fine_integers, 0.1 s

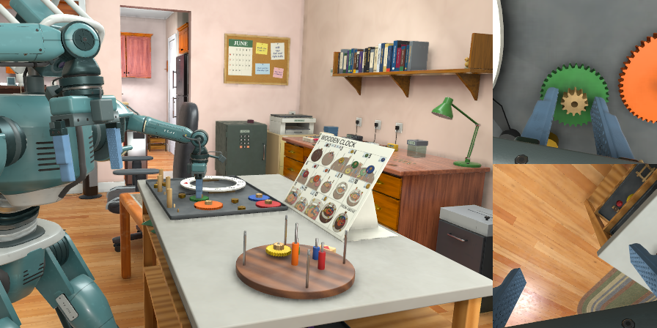R 363 -199 283, 12 0 -99, 0 100 0, 110. L 143 622 28, 0 0 -100, 38 -92 0, 36. Base. Camera 863 -779 424, -35 92 -17, 93 36 3
36342,-19930,28278,-16,30174,49,11000,14315,62218,2782,-30812,-6091,8,3584,0,0,0

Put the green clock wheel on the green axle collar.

36343,-19926,28276,-16,30175,47,11000,14316,62219,2784,-30785,-6226,9,0,1,0,0
